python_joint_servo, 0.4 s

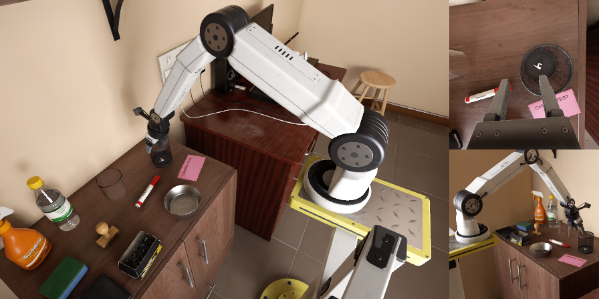R joints 0 58 87 0 9 0, 697 1 118, 43 0 -90, 1 -100 0, 42. Camera 152 409 701, 37 -62 -69, -86 -51 0
arm.servo_j([-0.002, 1.015, 1.516, -0.001, 0.161, -0.005])
arm.gripper.move(0.042)

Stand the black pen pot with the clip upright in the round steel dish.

arm.servo_j([-0.006, 1.141, 1.392, -0.012, 0.158, 0.010])
